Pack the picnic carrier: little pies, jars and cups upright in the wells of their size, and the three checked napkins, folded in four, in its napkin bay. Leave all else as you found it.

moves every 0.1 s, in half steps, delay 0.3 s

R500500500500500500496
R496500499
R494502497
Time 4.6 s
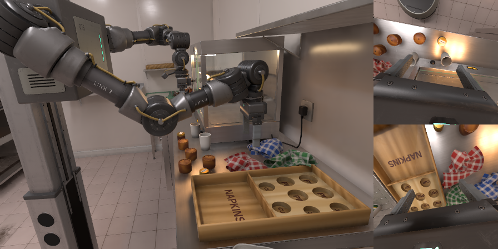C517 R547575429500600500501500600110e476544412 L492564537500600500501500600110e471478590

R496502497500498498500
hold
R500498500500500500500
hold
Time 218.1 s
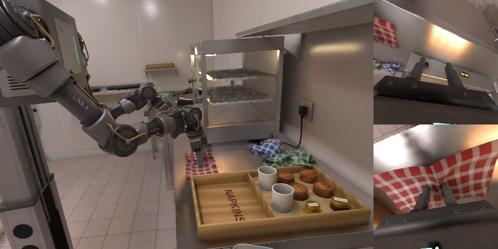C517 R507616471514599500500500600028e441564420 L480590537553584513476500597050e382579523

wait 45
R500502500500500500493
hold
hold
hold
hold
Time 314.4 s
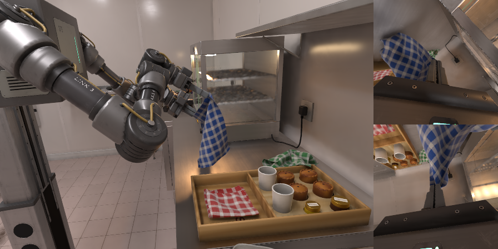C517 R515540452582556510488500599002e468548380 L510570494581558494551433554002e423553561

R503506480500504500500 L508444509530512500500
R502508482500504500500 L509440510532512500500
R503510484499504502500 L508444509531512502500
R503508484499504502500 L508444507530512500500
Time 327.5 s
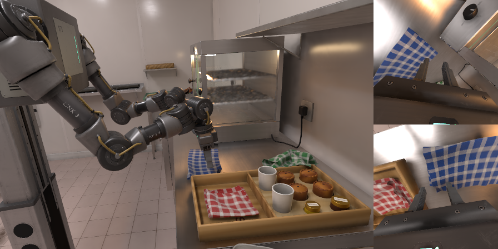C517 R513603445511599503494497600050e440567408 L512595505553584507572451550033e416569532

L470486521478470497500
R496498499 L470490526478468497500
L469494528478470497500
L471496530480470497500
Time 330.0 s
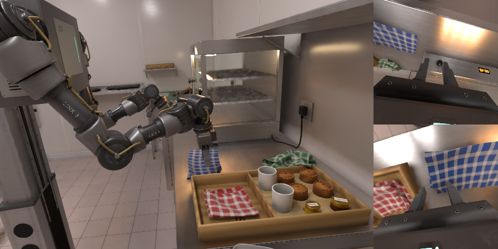C517 R511602445507600504494496600050e440567409 L487589529559581503494500600033e387578508

R490536505500500506500
R488544504499500508500
R487546506499500508500
R490540505500500506500
R495530502
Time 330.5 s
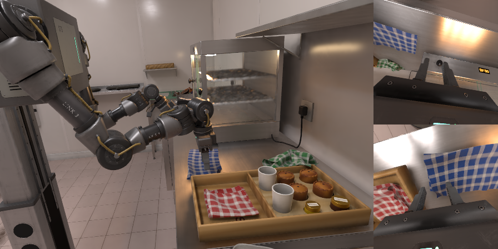C517 R510606446505600504495496600050e439567410 L487589529559581503494500600033e387578508

R497522501
R500514500
R500510500
hold
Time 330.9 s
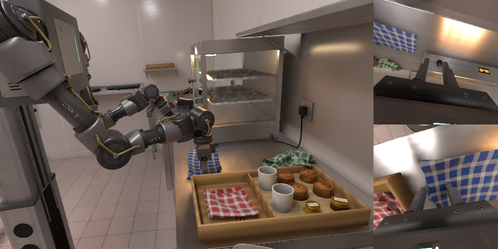C517 R508614447500600504495496600050e438568411 L487589529559581503494500600033e387578508

hold
hold
hold
hold
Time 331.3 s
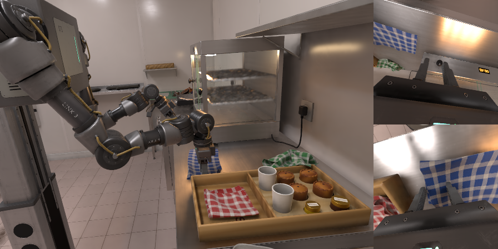C517 R508616447500600504495496600050e438568411 L487589529559581503494500600033e387578508

hold
R500502500
R500502500500500500494
R499502502
R501502504500500500492
R499502508
R499502508500500500494
R499502508
R499502508502498501494
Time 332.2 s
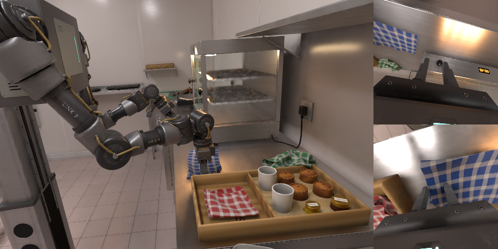C517 R508616447500600503495497600038e438568411 L487589529559581503494500600033e387578508

R499502508
R500502506500500500494
R499502508
R499502508499500502494
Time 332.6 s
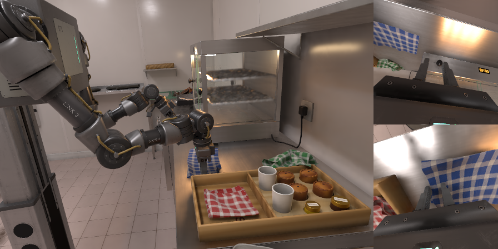C517 R508616449501600503495497600027e438567412 L487589529559581503494500600033e387578508

R499502508
R499502508500500500494
R499502508
R499504508500500500495
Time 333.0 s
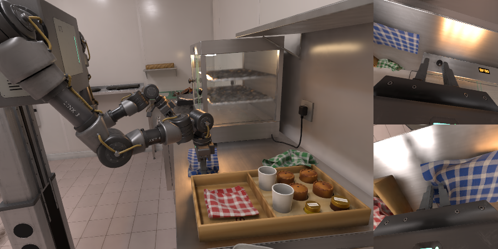C517 R508616450500600503494497600015e439567413 L487589529559581503494500600033e387578508

R499506508500500500495
R499504508
hold
R499504504
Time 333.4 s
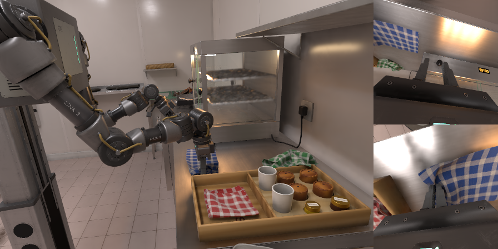C517 R508616452500600503494497600005e439566413 L486589529559581503494500600033e387578508

hold
hold
hold
hold
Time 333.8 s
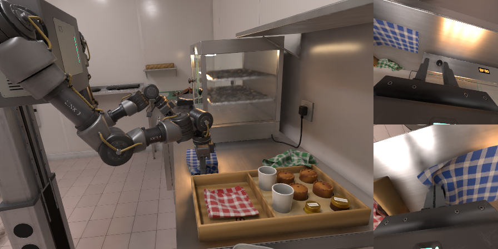C517 R508616453501600503494497600002e439566414 L487589529559581503494500600033e387578508

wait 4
R500500500
R501496498
R499492496
R501488492
R500490487
R501494484500500500506
R500498481
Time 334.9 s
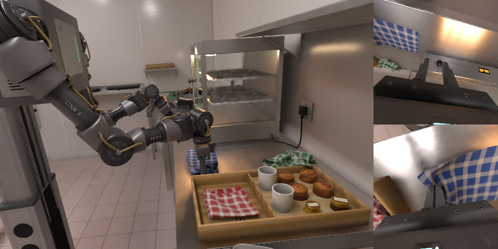C517 R508615452500600503494497600002e439566414 L487589529559581503494500600033e387578508

R502498482500500500526
R501496484
R501492485500500500526
R500486487
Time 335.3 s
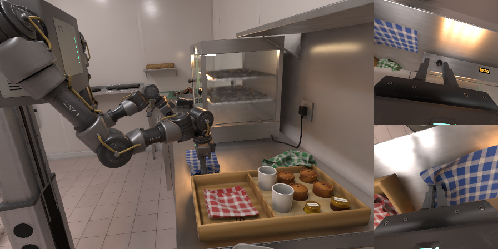C517 R508614450500600503494497600007e439567412 L487589529559581503494500600033e387578508

R501480492500500500514
R499482496
R501486496
hold
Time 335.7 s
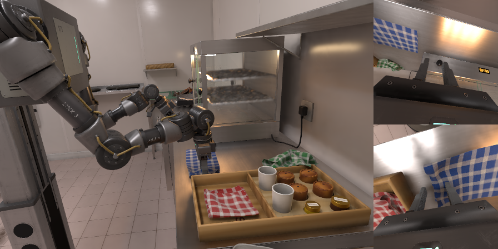C517 R508612446500600503494497600054e438568411 L487589529559581503494500600033e387578508

hold
hold
hold
hold
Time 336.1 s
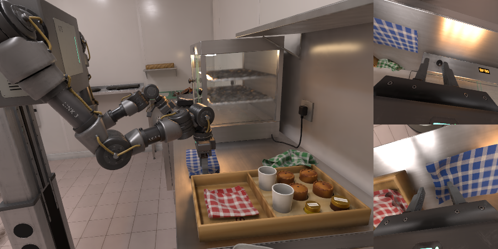C517 R508610445500600503494497600056e439568410 L487589529559581503494500600033e387578508

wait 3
R499504504
R499510510
R499518516
R500522519497500501500
R501522515
R499520508
R499516504
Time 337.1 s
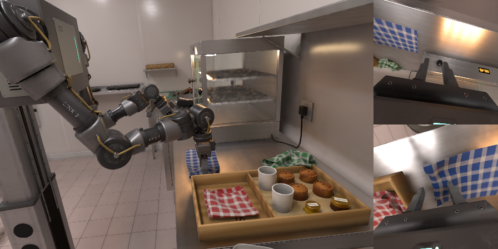C517 R508612447500600503494497600056e439567411 L487589529559581503494500600033e387578508

R498510499
R500504500
hold
hold
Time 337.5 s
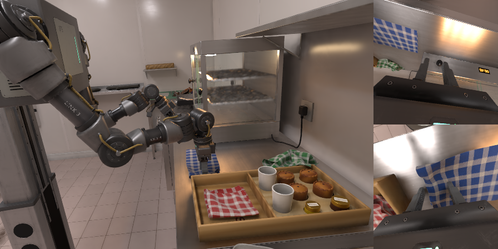C517 R508616450500600502494498600056e439567412 L487589529559581503494500600033e387578508

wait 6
R499500502500500500494
R501500504501500498488
R499500508
R499500508502500501493
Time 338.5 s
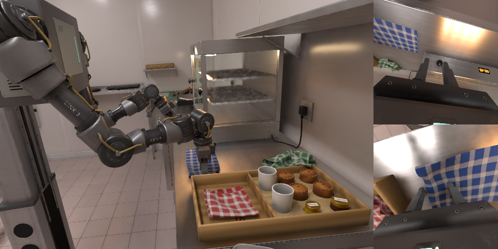C517 R508617450500600502494498600056e439567412 L487589529559581503494500600033e387578508

R499500508
R500500506502500501494
R500500506
R497500508502500501494
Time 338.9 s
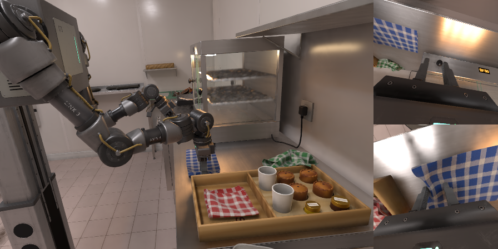C517 R508617451500600503494497600038e439567413 L487589529559581503494500600033e387578508

R499500508
R500502506
R501500504
hold
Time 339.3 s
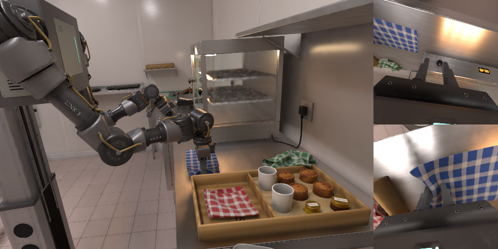C517 R508617453500600504494496600026e439566414 L487589529559581503494500600033e387578508

hold
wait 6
R499500502503500499493
R500500506503500499490
R499500508502500501490
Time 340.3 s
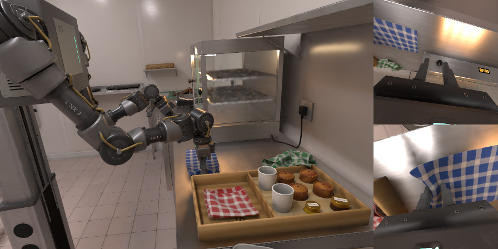C517 R508617453500600504494496600026e439566414 L487589529559581503494500600033e387578508

R499500508500500500492
R499500508
R499500508
hold
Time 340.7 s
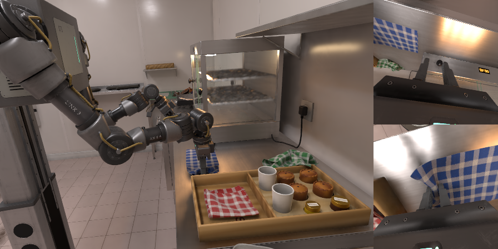C517 R508617454500600506494494600016e439566415 L487589529559581503494500600033e387578508

hold
R499500502500500500495
hold
hold
R501502504
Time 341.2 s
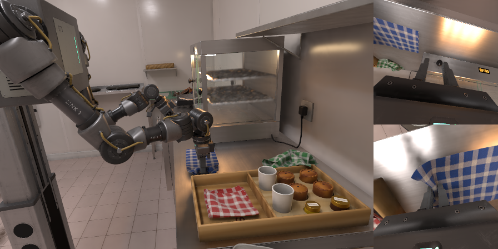C517 R508616456500600505494495600012e439566416 L487589529559581503494500600033e387578508

hold
hold
hold
hold
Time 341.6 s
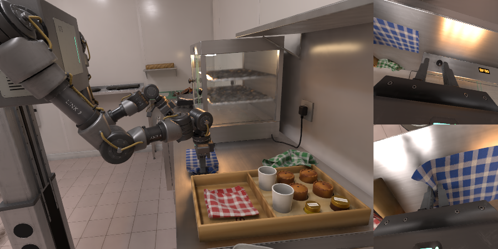C517 R508617456500600505494495600012e439566416 L487589529559581503494500600033e387578508

hold
R501494498
R501486496499500496500
R504474493496500492500
R505468491495500490500
R506464489495500490500
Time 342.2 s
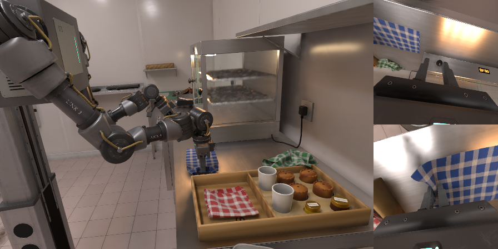C517 R508616456500600505494495600012e440565416 L487589529559581503494500600033e387578508

R506464487497500490500
R510462484497500490500
R513460481498500489500
R515456475498502487500
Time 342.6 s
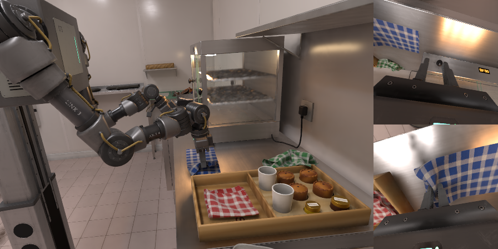C517 R509609454508600502494498600012e440566413 L487589529559581503494500600033e387578508

R517454468501502485500
R518454466501500485500
R519456464501500485500
R518456466501500485500
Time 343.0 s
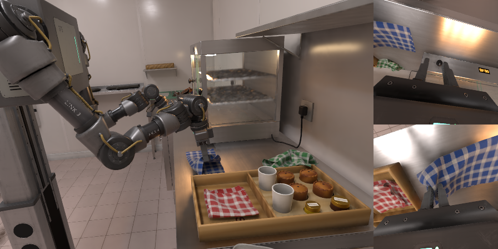C517 R511600450516599501495500600012e441567408 L487589529559581503494500600033e387578508

R517458468500500487500
R513464473501500490500
R511474480501500492500
R506486489
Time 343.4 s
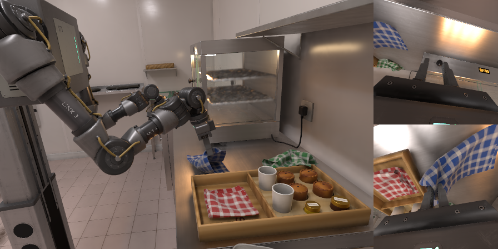C517 R515591443526596501495500600012e441568402 L487589529559581503494500600033e387578508

hold
hold
hold
hold
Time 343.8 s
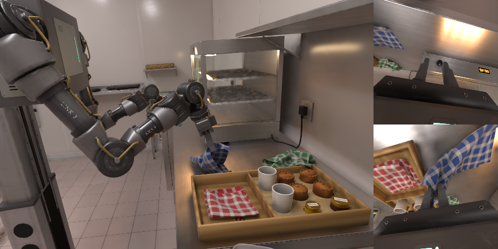C517 R517587439531595502494500600012e442568398 L487589529559581503494500600033e387578508

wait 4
L502502494503506503500
L503504486507514504500
L506508477510522508500
L508512469513528511500
L511512468515530511500
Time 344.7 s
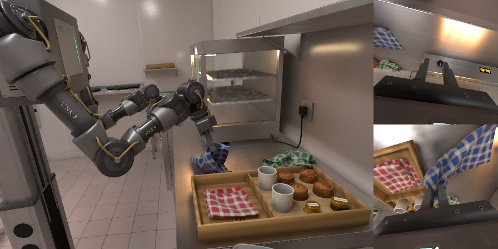C517 R517587439531595502494500600012e442568398 L487589528558581503497498600033e387578508

L510512470515532511500
L508512469513532511500
L507512467513532511500
L509512467515532511500
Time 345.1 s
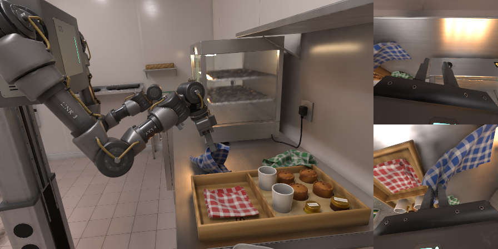C517 R517587439531595502494500600012e442568398 L489591522552585500517489598033e390578510

L509512467515532511503
L508512469515532511500
L508512469513530511500
L508512469513530511500
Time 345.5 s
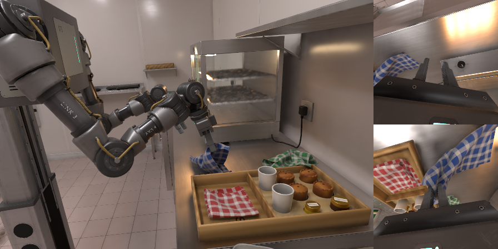C517 R517587439531595502494500600012e442568398 L490594516546589498537482591033e395577511

L511510468515532511500
L508512469515532511500
L508512471513530511500
L508512471513530511500
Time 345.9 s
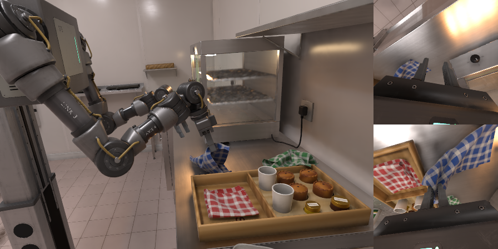C517 R517587439531595502494500600012e442568398 L492597509537593499561477576036e400576512

L508512469515532511500
L509514467513532511500
L510516463511530510500
L510520459507528511500
